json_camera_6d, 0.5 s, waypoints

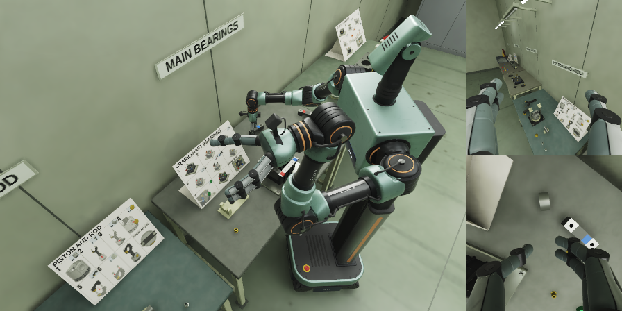R 123 -166 1686, 7 64 76, 14 -76 63, 34, tips 0 -26 145, 12 25 147, -12 25 147. L -18 21 553, -93 36 0, -26 -69 68, 126, tips 0 75 145, 12 -74 147, -12 -74 147. Base. Camera 1315, -7 -64 -77
{"right": {"position": [0.123, -0.166, 1.686], "rotation": [-0.987, -0.065, 0.146, 0.143, -0.764, 0.629], "gripper": 0.034, "thumb": [0.000, -0.026, 0.145], "index": [0.012, 0.025, 0.147], "middle": [-0.012, 0.025, 0.147]}, "left": {"position": [-0.018, 0.021, 0.553], "rotation": [-0.243, -0.630, -0.737, -0.265, -0.688, 0.676], "gripper": 0.126, "thumb": [0.000, 0.075, 0.145], "index": [0.012, -0.074, 0.147], "middle": [-0.012, -0.074, 0.147]}, "base": [0.000, 0.000, 0.000]}

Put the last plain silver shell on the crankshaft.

{"right": {"position": [0.123, -0.165, 1.686], "rotation": [-0.987, -0.065, 0.146, 0.143, -0.765, 0.628], "gripper": 0.034, "thumb": [0.000, -0.026, 0.145], "index": [0.012, 0.026, 0.147], "middle": [-0.012, 0.025, 0.147]}, "left": {"position": [-0.017, 0.022, 0.553], "rotation": [-0.243, -0.630, -0.737, -0.265, -0.688, 0.675], "gripper": 0.126, "thumb": [0.000, 0.075, 0.145], "index": [0.012, -0.074, 0.147], "middle": [-0.012, -0.074, 0.147]}, "base": [0.052, -0.041, 0.045]}
